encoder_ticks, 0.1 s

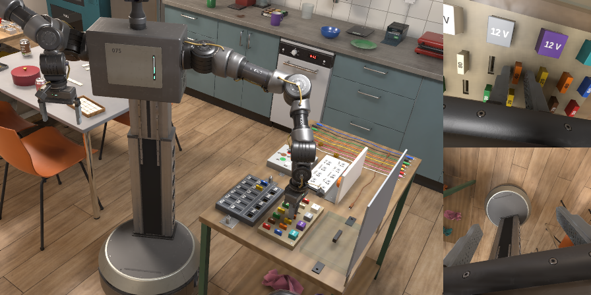R joints 138 26 -125 137 -52 22 -166, 378 -199 355, 0 0 -100, 0 -100 0, 110. L joints 71 75 -111 75 -50 5 -27, 368 657 22, 1 0 -100, 86 -50 1, 22. Torso joints 896. Base. Camera 1693 430 1169, -83 -4 -55, -9 99 6
3620,2347,623,3605,1452,2297,164,110,2852,2900,782,2904,1483,2101,1738,22,896,0,0,2048

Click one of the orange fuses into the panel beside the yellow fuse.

3620,2348,623,3605,1452,2297,165,110,2840,2890,780,2892,1491,2103,1739,22,896,0,0,2048
